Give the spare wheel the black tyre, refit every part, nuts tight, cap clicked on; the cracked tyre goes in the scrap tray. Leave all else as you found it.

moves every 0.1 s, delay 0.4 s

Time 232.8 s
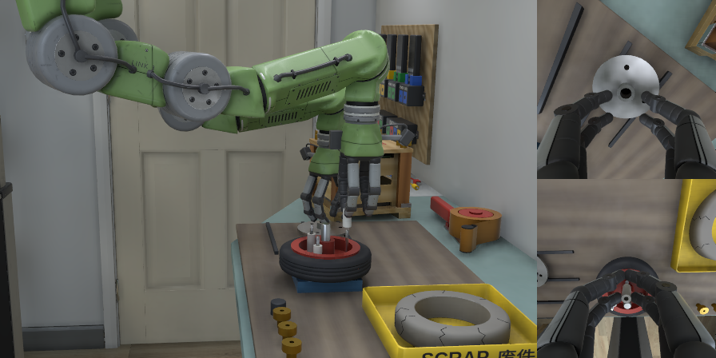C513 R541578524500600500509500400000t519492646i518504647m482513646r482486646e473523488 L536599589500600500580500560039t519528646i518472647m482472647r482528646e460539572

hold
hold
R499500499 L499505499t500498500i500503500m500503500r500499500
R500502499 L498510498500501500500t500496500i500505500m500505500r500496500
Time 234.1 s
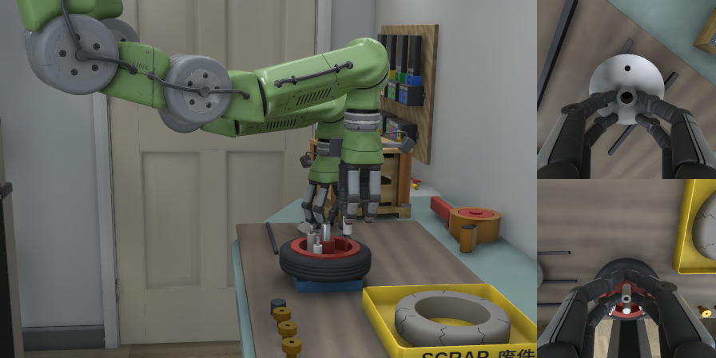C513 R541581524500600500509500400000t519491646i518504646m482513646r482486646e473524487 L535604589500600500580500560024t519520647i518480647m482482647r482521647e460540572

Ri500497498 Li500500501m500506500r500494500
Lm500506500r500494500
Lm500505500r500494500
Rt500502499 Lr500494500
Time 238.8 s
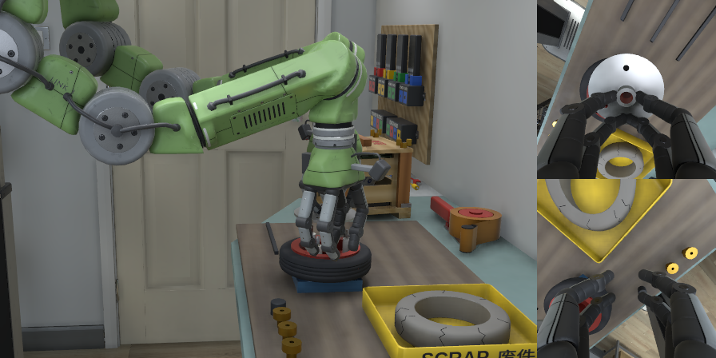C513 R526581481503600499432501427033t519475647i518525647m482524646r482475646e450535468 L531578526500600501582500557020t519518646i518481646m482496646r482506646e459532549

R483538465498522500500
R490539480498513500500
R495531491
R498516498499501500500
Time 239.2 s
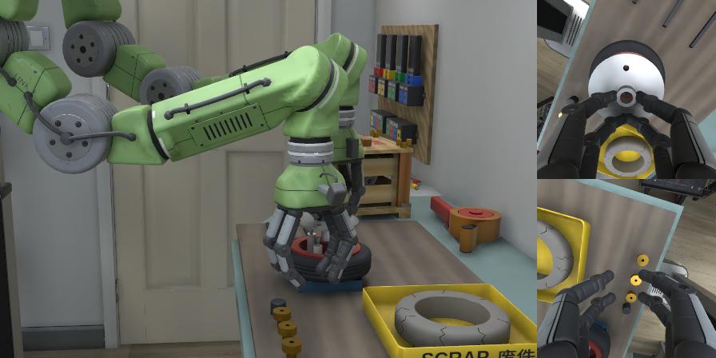C513 R516583456502600496405501469033t519475647i518525647m482524646r482475646e439536463 L530579519500600500582500557020t519518646i518481646m482496646r482506646e460531546

hold
R499500501
hold
hold
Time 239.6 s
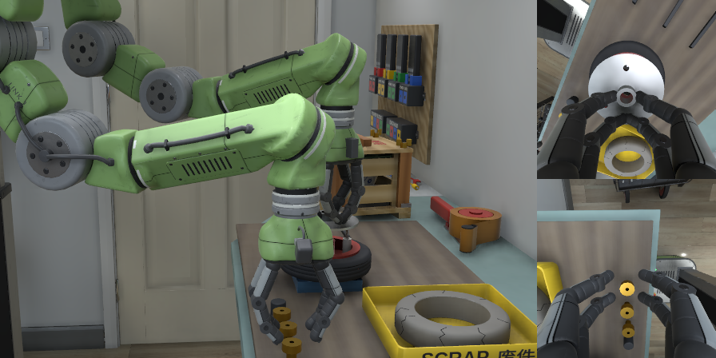C513 R511598446501600494401500489033t519475647i518525647m482524646r482475646e435542463 L530579519500600500582500558020t519518646i518481646m482496646r482506646e460531546

hold
R499499501
L498499501
R499499501
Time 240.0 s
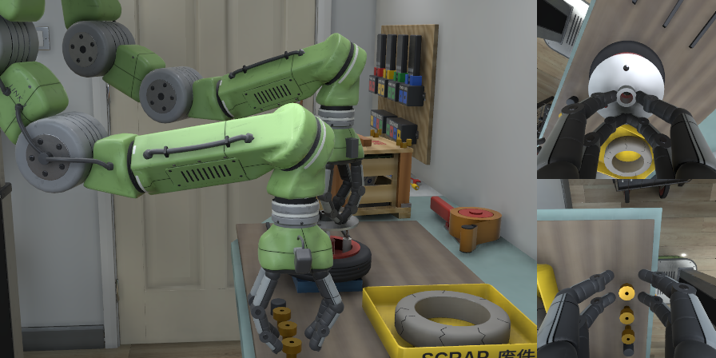C513 R511599446501600493401500490033t519475647i518525647m482524646r482475646e435542463 L530579519500600500582500558020t519518646i518481646m482496646r482506646e460531546

R499499501
L499499501
hold
Rt500486501i500509501
hold
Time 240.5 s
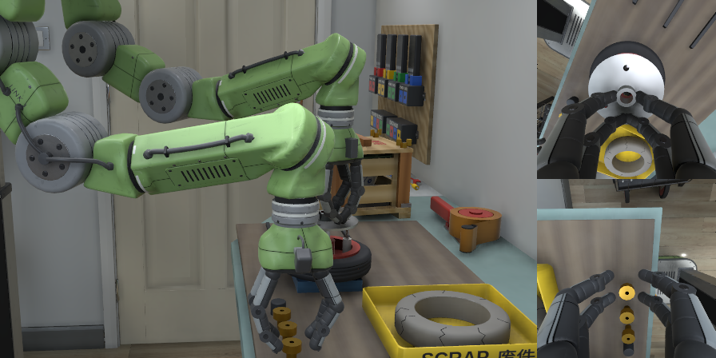C513 R511599446501600493401500490033t519475647i518525647m482524646r482475646e435542463 L530579519500600500582500558020t519518646i518481646m482496646r482506646e459532546

Rt500485501i500510501
Rt500485500i500510501
Rt500485499i500510500
Rt500485498i500510500
Rt500485498i500510500
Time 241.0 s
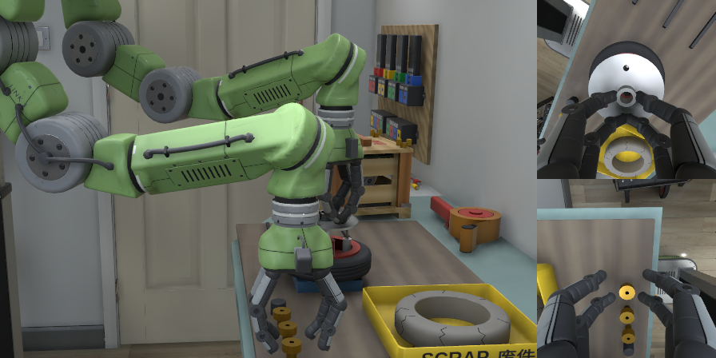C513 R511599446501600493401500490053t519463648i518532648m482524646r482475646e435542463 L530579519500600500582500558020t519518646i518481646m482496646r482506646e459532546

Rt500485497i500510500 Li500521492
Rt500486496i500510499
Rt500489497i500510499
Rt500492498i500510498
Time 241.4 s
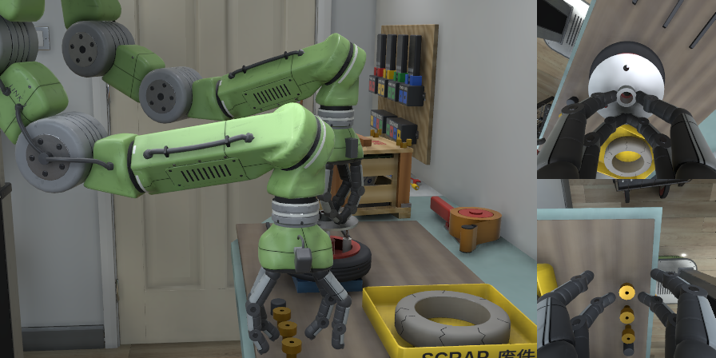C513 R511599446501600493401500490083t519444646i518543648m482524646r482475646e435542463 L530579519500600500582500558020t519518646i518481646m482496646r482506646e459532546

Rt500495499i500510498
Rt500495499i500510498
R499502501t500494498i500513496 L499500501500501500500t500479490i500529487m500528482r500473483
R499506500t500494498i500513496 L500501501500503500500t500478490i501531486m500529481r500472482
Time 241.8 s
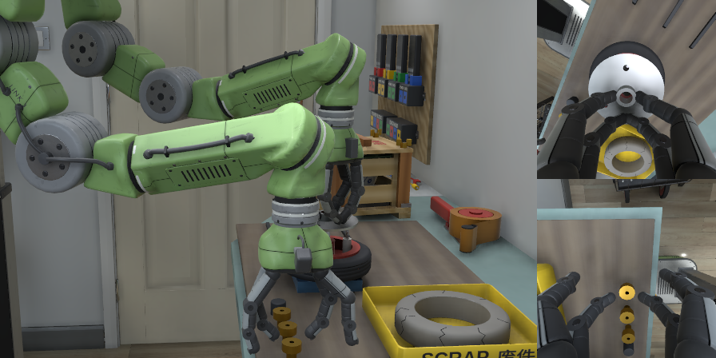C513 R511599446501600493401500490112t519427643i518556648m482524646r482475646e435542463 L530579519500600500582500558020t519517646i518481646m482496646r482506646e459532546

R499509500t500494498i500513495 L500503500m500530481r500471482
R499508500t500495499i500512495 L500506500
R498505501t500495499i500510496 L499508500
R498502501t500495498i500507497 L498508501
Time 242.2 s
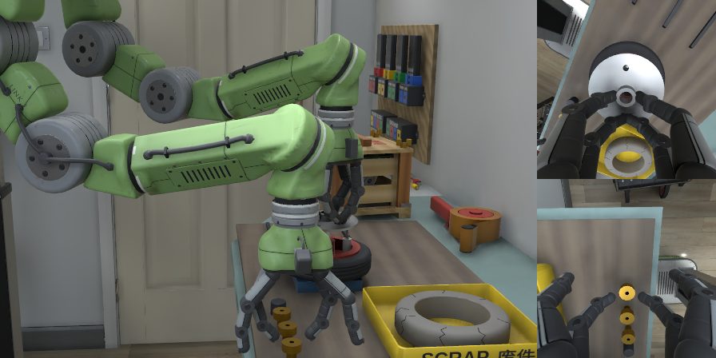C513 R511600446501600493401500490126t519420641i518569644m482524646r482475646e435543463 L530579519500600500582500557020t519517646i518481646m482496646r482506646e459532546

Rt500494497i500505498 L499506501i501532485
Rt500494496i500505498 L499506501
Rt500495497
Rt500496498i500504498 L499501500
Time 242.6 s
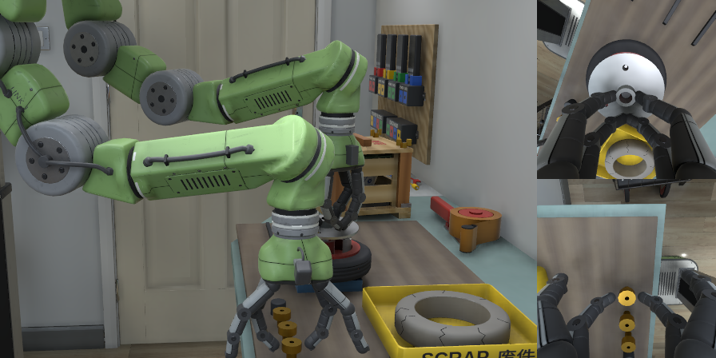C513 R511603446501600493401500490126t519413639i518583639m482524646r482475646e435543463 L530582519500600500583500555020t519517646i518481647m482496646r482506646e460532546

Ri500504498
Rt500497498
Rt500496497i500503499
Ri500503499m500494501r500506501
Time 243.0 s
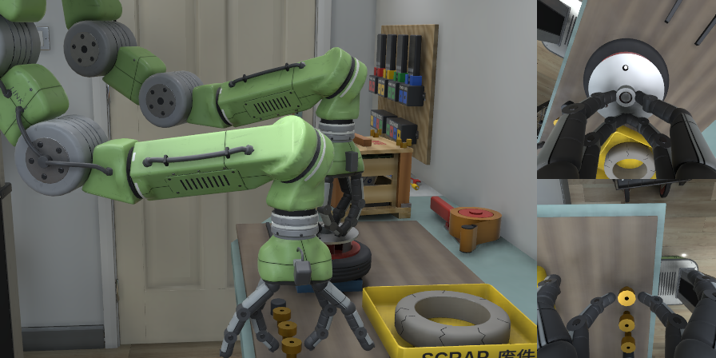C513 R511603446501600493401500490126t519406635i518588637m482524646r482475646e435543463 L530584519500600500583500555020t519517646i518481647m482496646r482506646e459533547

Ri500503499
Rt500498499i500504498m500493500r500507500
Ri500504497m500494499r500506499
Rt500497498i500505497m500491499r500509499
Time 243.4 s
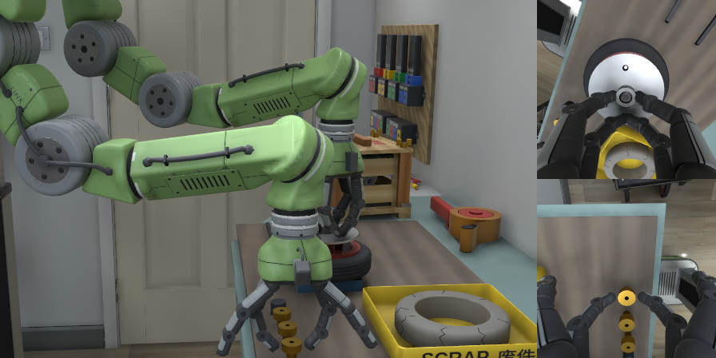C513 R511603446501600493401500490126t519402632i518593635m482524646r482476646e435543463 L530584519500600500583500555020t519517646i518481647m482496646r482506646e459534547

Rt500497497i500504497
Ri500504497
Ri500503497m500492498
Rt500501501
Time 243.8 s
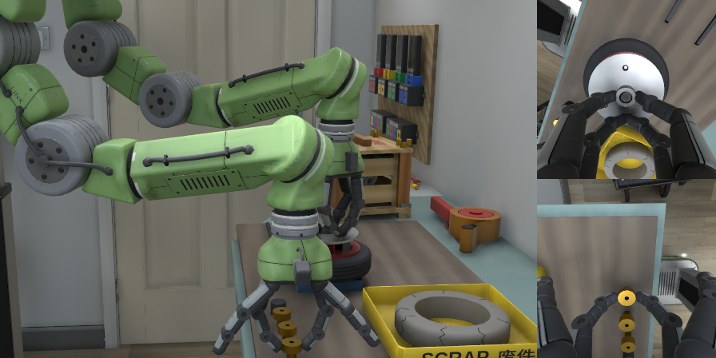C513 R511603446501600493401500490126t519399631i518598632m482519647r482480647e435543463 L530584519500600500583500555020t519517646i518481647m482496646r482506646e459534547

Rt500501501
hold
hold
L499504500500501500500t499479490i501532485
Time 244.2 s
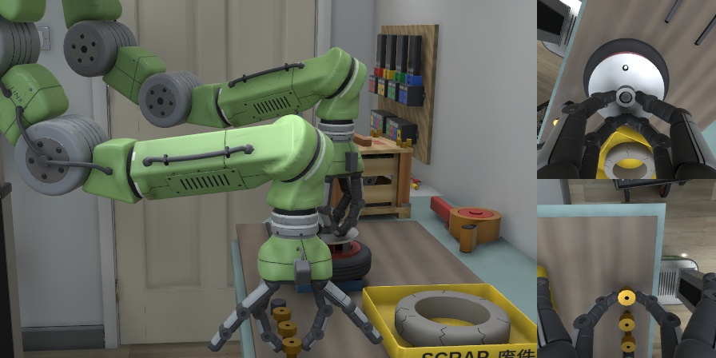C513 R511603446501600493401500490126t519397628i518603629m482519648r482481648e435543463 L530584519500600500583500555020t519517646i518481647m482496646r482506646e459534547

L499509500i501532485
L499508500500500500500i501532485
L499503500500499500500i501532485
L499501500500501500500i501531485
L499501500500504500500i501532485
hold
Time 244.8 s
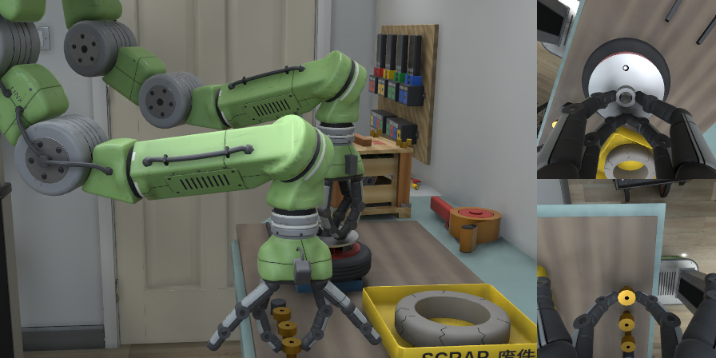C513 R511603446501600493401500490126t519398629i518603628m482519648r482481648e435543463 L530586519500600500584500555020t518517646i518481647m482496646r482506646e459534547

L499501500500499500500i501531485m500529481
hold
Li501532485
hold
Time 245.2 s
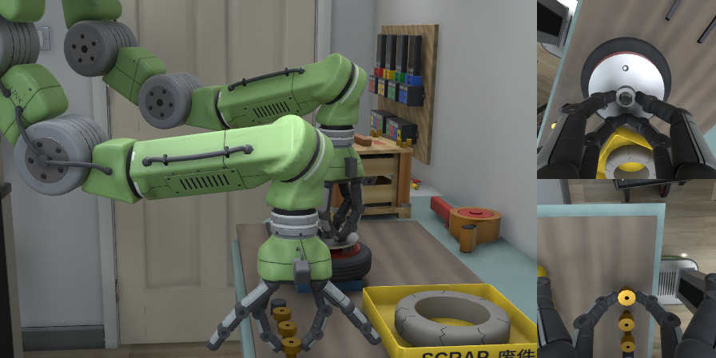C513 R511603446501600493401500490126t519398629i518603628m482519648r482481648e435543463 L530587519500600500585500553019t518516645i518481646m482496646r482506646e459534547

hold
L499502501t500489496i501517494m500516492r500484492
Lt500499500i500501500m500501500r500499500
Lt500501500i500499500m500499500r500501500
R500499500 Lt500502500i500499500m500499500r500501500
R500494500 L498502501t500502500i500499500m500498500r500502500
R500488502500499500500 L498500501t500503500i500498500m500498500r500502500
R502480510500490500500 L498495501t500510500i500492500m500487500r500513500
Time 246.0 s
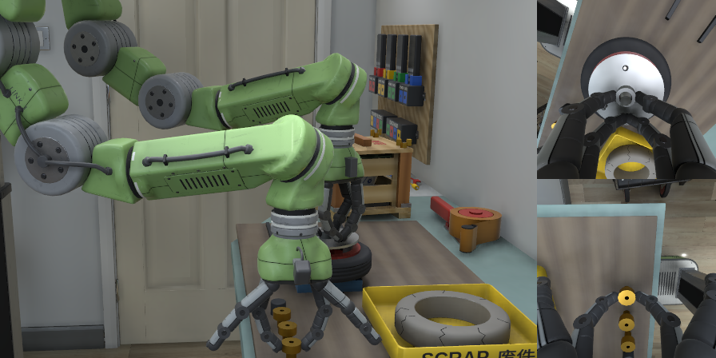C513 R511603446501600493401500490126t519398629i518603628m482519648r482481648e435543463 L531587519500600500584500554022t518518646i518479647m482495646r482507646e459534547

R506476521500479500500 L498488501t500515500i500487499m500479500r500521500
R511477537500463499500 L498482501t500509500i500492499
R514481550500450499500 L498480503t500502500i500499500r500510500
R516483558500443500500 L496481515500498500500t500496500i500504500
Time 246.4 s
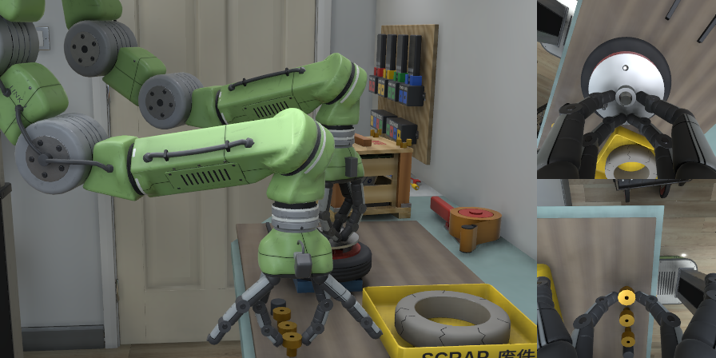C513 R511600446501600494401500488126t519398629i518603628m482519648r482481648e435543463 L530587519500600500584500554027t518521646i518477647m482493646r482509646e459534547

R516483560500443500500 L494485530500496500500t500496501
R514483562501442500500 L491494546500493500500i500502500
R512484562501442500500 L489502556500492500500
R511483562501442500500 L488506560500492500500
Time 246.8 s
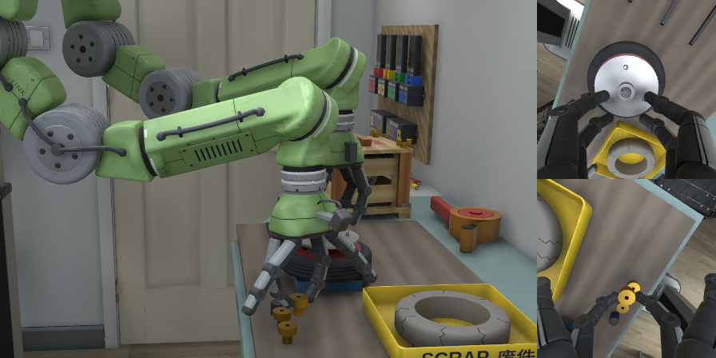C513 R517591462505600494423500436126t519398629i518603628m482519648r482481648e437540464 L530579520500600500584500554046t518531646i518469646m482473646r482528646e459532547

R509483562501442499500 L488506560501491500500
R508483561501443499500 L488507560501491501500
R506485557501446500500 L488507560501491501500
R504491544501457500500 L489506559501492500500
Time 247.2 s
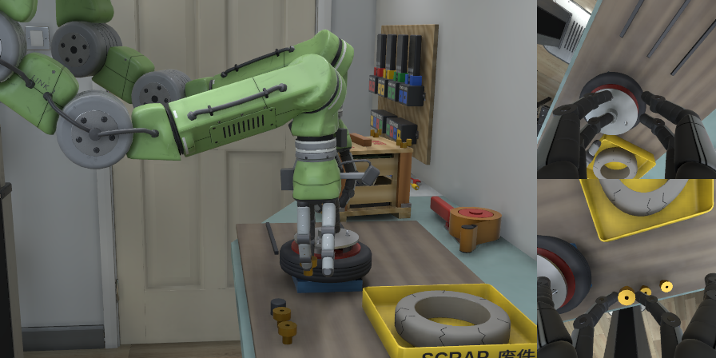C513 R523585488506600499495499400126t519398629i518603628m482519648r482481648e444535468 L527578539501600500579500562040t518528647i518472646m482472646r482528646e454533554

R502496530502470500500 L489506555501492500500
R500499515502485500500 L491507543501494500500
R499499504501495500500 L493508528501496500500
L496505512
